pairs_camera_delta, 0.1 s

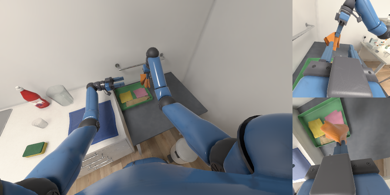R 15 -167 794, -11 44 89, 97 -17 20, 3. L -180 -123 736, 97 -23 9, 24 77 -59, 50. Base. Head -10 52. Camera 1596, 0 -61 -79

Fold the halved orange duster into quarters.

R: position x=-3 y=+0 z=-3 rotation rx=-1.4 ry=+1.7 rz=+7.9 grip=+1 | L: position x=+0 y=+0 z=+0 | base forward=+0 left=+0 turn_left=+0.0
